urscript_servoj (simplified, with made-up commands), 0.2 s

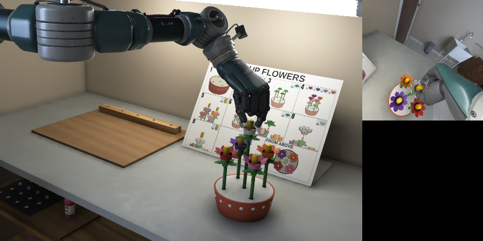R joints 85 111 -88 78 54 -79 90, 204 -798 227, 9 -7 -99, -43 -90 2, 11, tips 15 28 124, 15 65 126, 6 43 73, -10 41 63, -21 39 59. Torso joints 751. Base. Camera -699 -898 543, 90 26 -34, 29 -96 3
servoj([1.4862, 1.9330, -1.5313, 1.3700, 0.9391, -1.3858, 1.5674])
rq_move(226)
set_thumb([0.015, 0.028, 0.124])
set_index([0.015, 0.065, 0.126])
set_middle([0.006, 0.043, 0.073])
set_ring([-0.010, 0.041, 0.063])
set_little([-0.021, 0.039, 0.059])
set_torso([0.751])
set_base([0.000, 0.000, 0.0000])

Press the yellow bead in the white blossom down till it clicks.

servoj([1.4860, 1.9351, -1.5305, 1.3743, 0.9388, -1.3876, 1.5689])
set_index([0.016, 0.066, 0.126])
set_middle([0.006, 0.043, 0.074])
set_ring([-0.010, 0.040, 0.065])
